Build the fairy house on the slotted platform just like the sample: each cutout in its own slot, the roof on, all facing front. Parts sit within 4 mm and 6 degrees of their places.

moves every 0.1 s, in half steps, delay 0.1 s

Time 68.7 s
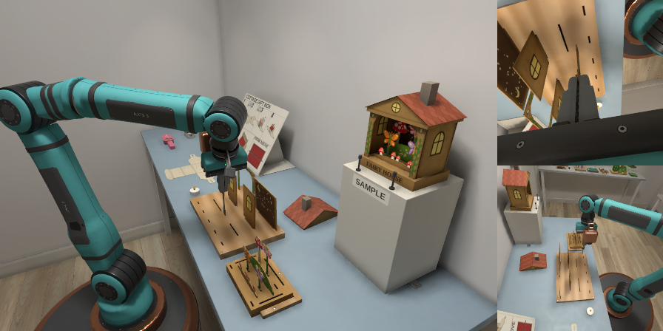C526 R480601430488595527409500458001

R578468379
R578468379
R578468379
R578472379
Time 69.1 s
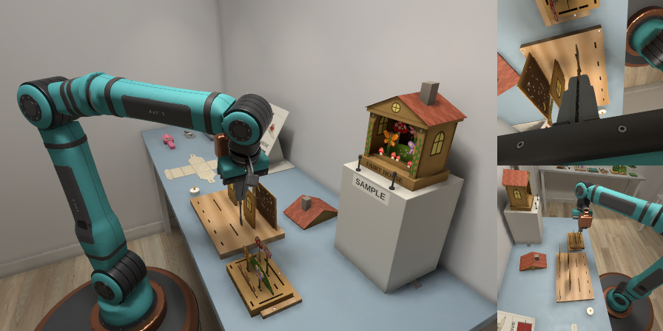C526 R492596410488595527409500458001

R578486378
R574504382
R561544405
R543582432
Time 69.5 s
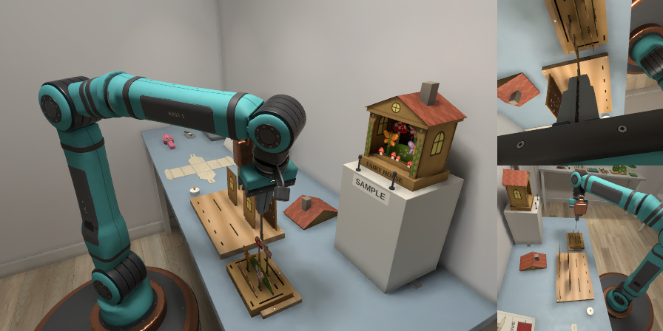C526 R505593391487595527409500458001

R524608463
R510614483
R503596495
R498570499
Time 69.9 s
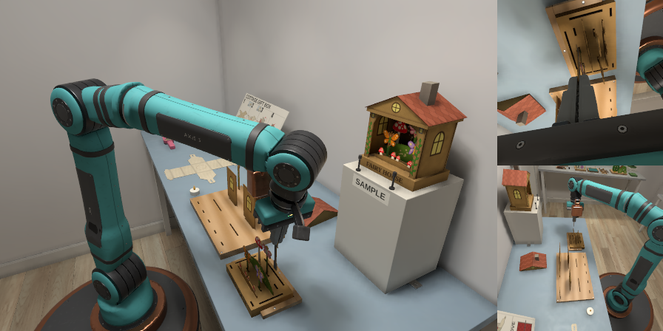C526 R511608382487595527409500458001

R496540500
hold
R497506501
hold
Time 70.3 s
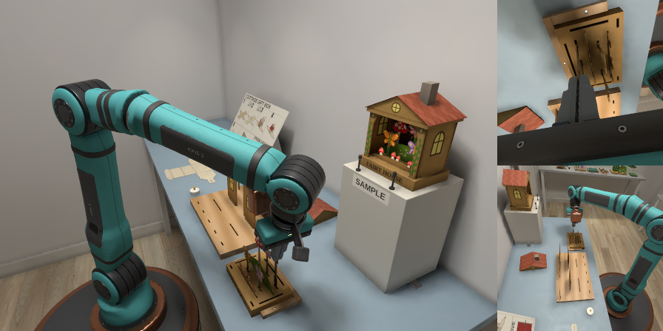C526 R511617382487596527409500458001

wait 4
R497496501
hold
hold
R497498501
R497502501
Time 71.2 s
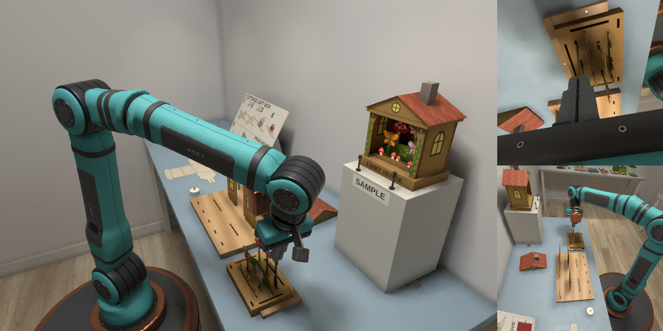C526 R511618382488596527409500458001

R497504501
R497508501
R497514501
R497518501
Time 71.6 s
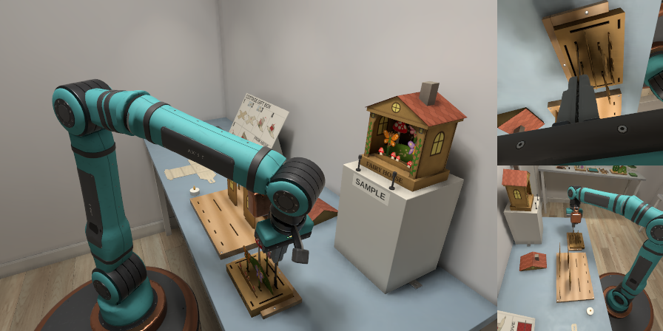C526 R511618382488596527409500458001

R497522501
R498522499
R498516499
hold
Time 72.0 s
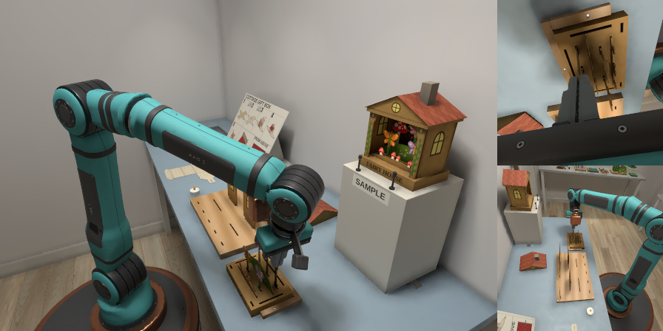C526 R511623382488596527409500458001

hold
R497498501
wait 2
R497498501500500500514
hold
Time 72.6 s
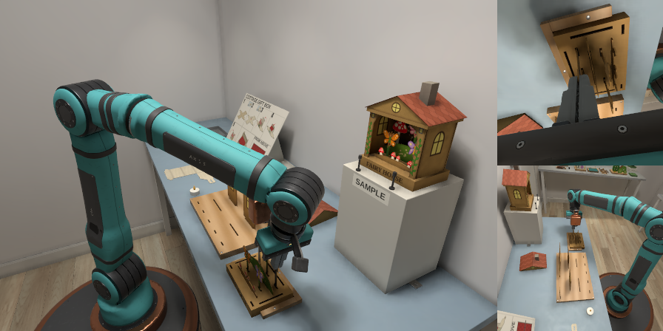C526 R511623382488596527409500458001

hold
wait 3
R497478501
R497458503500502500500
R494442513500510500500
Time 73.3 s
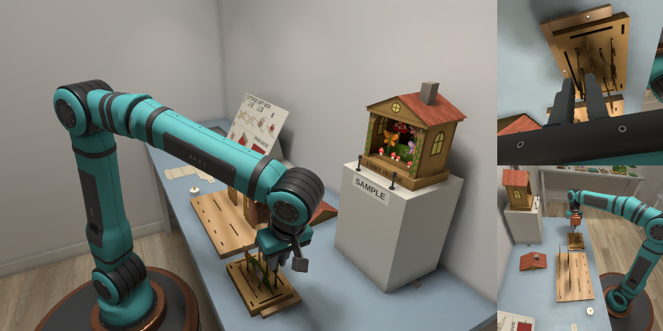C526 R511623382487596527409500458015

R492440523500520500500
R489450535500532500500
R486464544500542500500
R485478548500548500500
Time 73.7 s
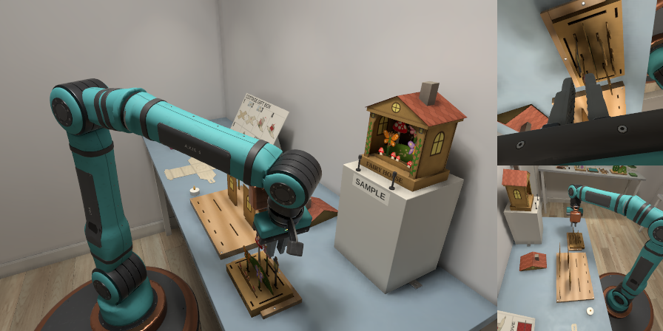C526 R511614385490596528406499466015

R487486546501550498500
R487488542502550498500
R486490540502550498500
R487490539502552500500
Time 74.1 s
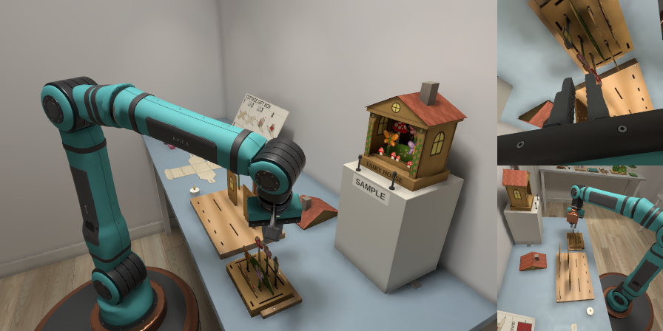C526 R509612392498596529400500493015

R488492538500552500500
R489492535500552500500
R489492534500550498500
R489492533502550498500
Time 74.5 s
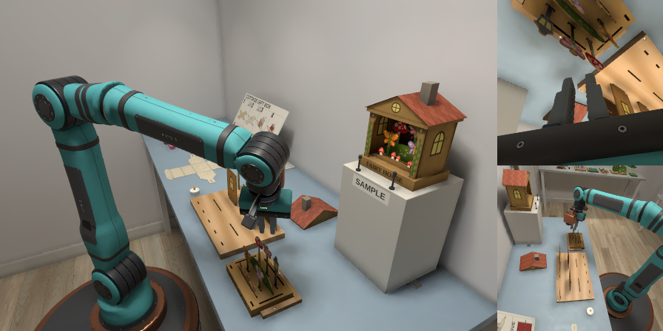C526 R508611397505595530402499518015

R489492534501550498500
R489494534502550499500
R491492533500552500500
R490492531500552500500
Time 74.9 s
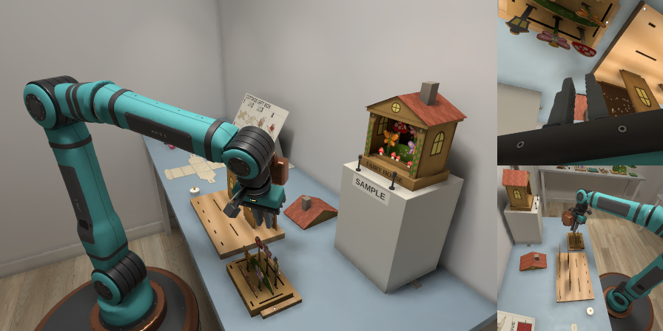C526 R506610404514595527412500548015

R489492531500550500500
R490494530502550499500
R490494531501550499500
R490494530501550499500
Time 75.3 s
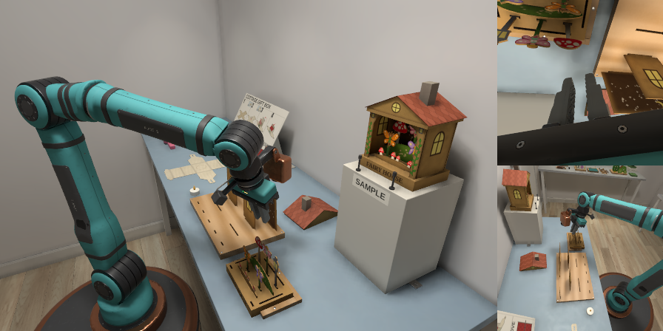C526 R505609409521595522430499571015

R490492531498552499500
R490494530498552499500
R491494530498552499500
R491494529501550498500
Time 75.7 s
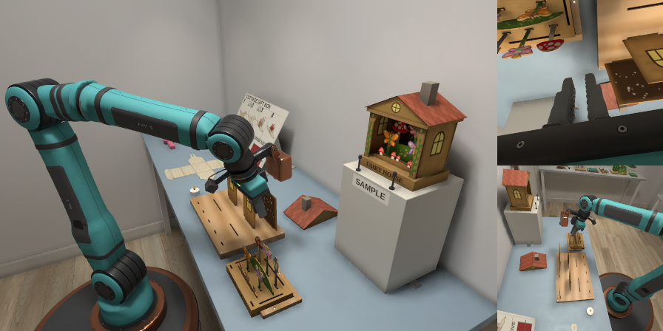C526 R504609413527595515453499588015

R491494531501550498500
R489496530501550498500
R489494530500550500500
R490494531500550500500
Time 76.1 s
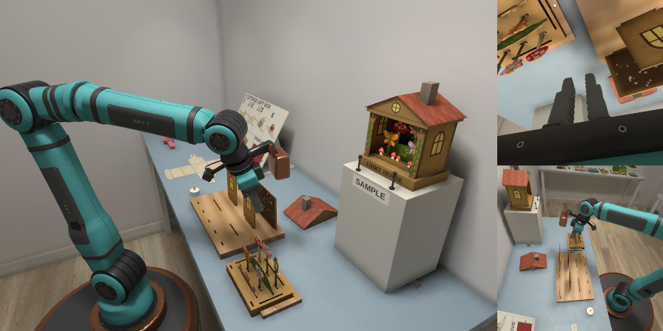C526 R502608418530595507480500598015

R490494529500552500500
R490494531500552498500
R490494530500552498500
R491494531500550498500
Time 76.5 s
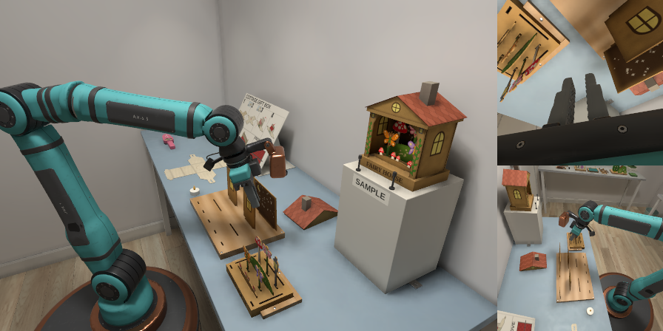C526 R501608423531595498508500600015

R491496532500550500500
R491496533500550500500
R490496535500552500500
R490496534500552500500
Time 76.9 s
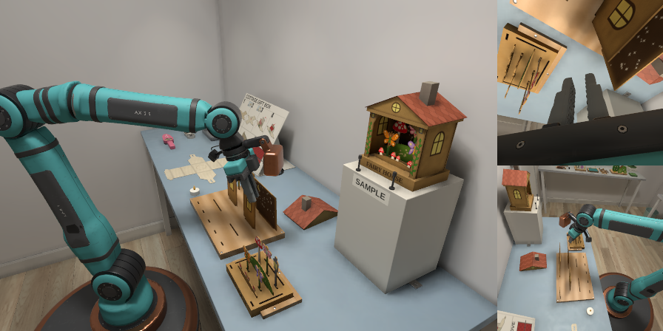C526 R500607428529595489536500593015

R488496536500552500500
R488496536500550500500
R489496538500550500500
R488496540500550500500
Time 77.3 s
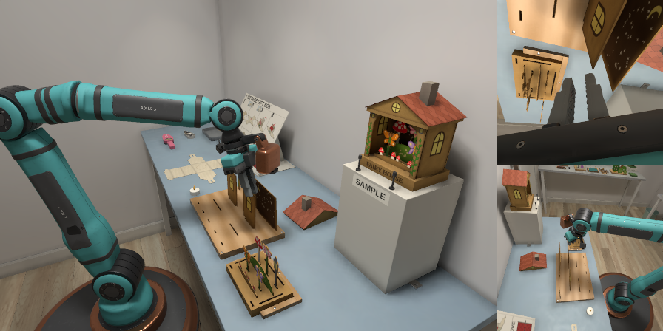C526 R498607434525595481561500579015

R488496543500552500500
R486498545500550500500
R487500544500546500500
R489504539500538500500
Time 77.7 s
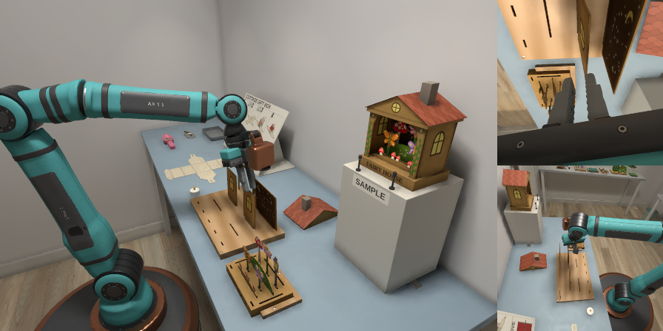C526 R497606441519595474581500559015

R490508531500528500500
hold
R495502509500508500500
hold
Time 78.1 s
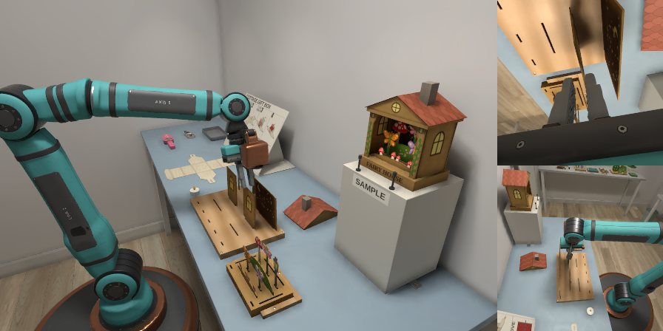C526 R495608446514595471590500543015

R497498501
hold
hold
R498512499
R498528499
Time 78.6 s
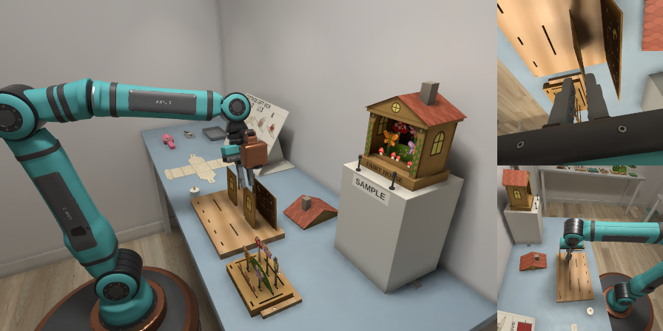C526 R495608447513595471591500542015

R498540499
R498542499
R498530499
R498516499
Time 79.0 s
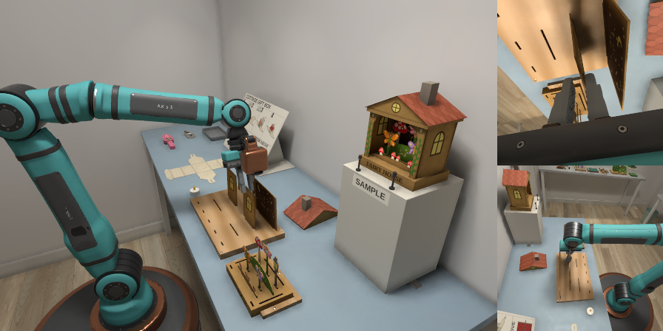C526 R495612447513595471591500542015

hold
R498498499500500500485
R498498499
hold
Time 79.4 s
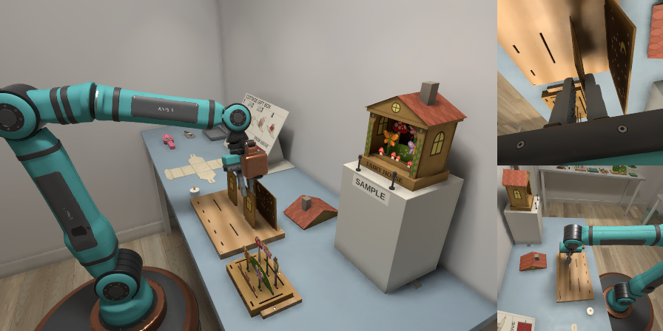C526 R495615447513595471591500542003

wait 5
R499498497
hold
hold
hold
R498482499
